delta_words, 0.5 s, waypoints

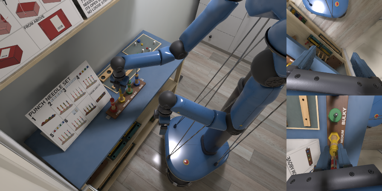R -103 1010 702, 0 100 0, 92 0 -38, 22. L 121 960 466, 0 100 0, -1 0 -100, 94. Base. Camera 1143, 2 84 55, 100 -3 0

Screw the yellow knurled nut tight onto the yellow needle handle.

R up 1 away 1 cw 63 close 10 L right 0 B500500500
